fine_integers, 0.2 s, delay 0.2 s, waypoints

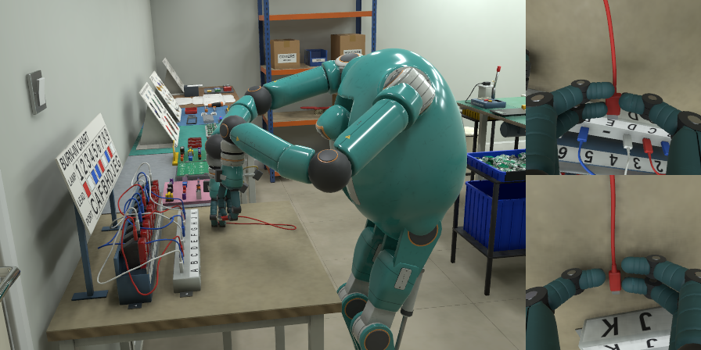R 495 28 -1, 3 0 -100, 20 98 1, 15, tips 0 -16 129, 12 16 130, -12 16 131. L 476 197 80, 11 3 -99, -22 98 0, 7, tips 0 14 129, 12 -7 130, -12 -13 130. Base. Camera 535 1513 587, -11 -95 -29, -99 13 -4
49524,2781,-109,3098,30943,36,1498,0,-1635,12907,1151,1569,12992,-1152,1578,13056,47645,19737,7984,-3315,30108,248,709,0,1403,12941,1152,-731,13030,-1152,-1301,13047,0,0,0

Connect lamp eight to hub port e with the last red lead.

49509,2788,-186,3091,30949,22,546,0,-1294,12958,1151,940,13083,-1152,1081,13056,47676,19704,8008,-3221,30076,248,0,0,37,12092,1151,359,12400,-1152,-151,12408,-3,-62,0
